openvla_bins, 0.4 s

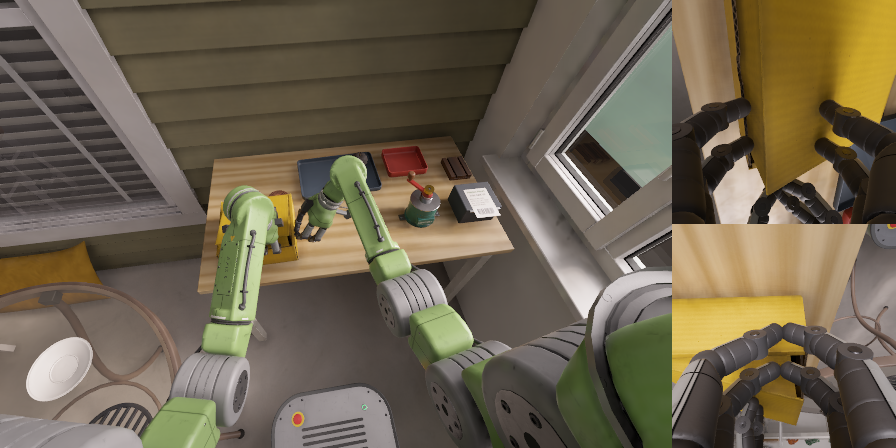R -92 27 830, -48 55 68, 15 82 -56, 0, tips 18 -7 146, 18 6 146, -18 3 145, -18 -11 145. L -182 29 813, -5 23 97, -13 -97 22, 55, tips 18 36 147, 18 -35 146, -18 -35 146, -18 36 146. Base. Camera 809, 0 -57 -82

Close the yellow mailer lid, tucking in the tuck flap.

161 118 120 125 143 160 49 128 114 130 128 144 130 128 141 130 128 119 129 129 145 141 92 132 125 93 128 129 128 128 128 128 128 128 128 128 128 128 128 128 128
